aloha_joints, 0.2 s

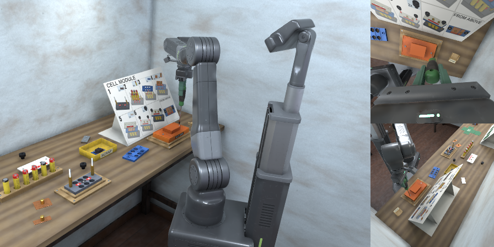R joints 61 30 62 0 89 123, 260 -497 1037, 0 0 -100, -8 -100 0, 31. Torso joints 342. Base. Camera 15 1059 1587, 12 -90 -41, -98 -17 8
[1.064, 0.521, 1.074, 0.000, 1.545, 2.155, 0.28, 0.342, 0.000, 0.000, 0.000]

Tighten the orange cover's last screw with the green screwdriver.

[1.059, 0.521, 1.074, 0.000, 1.547, 1.724, 0.20, 0.342, 0.000, 0.000, 0.000]
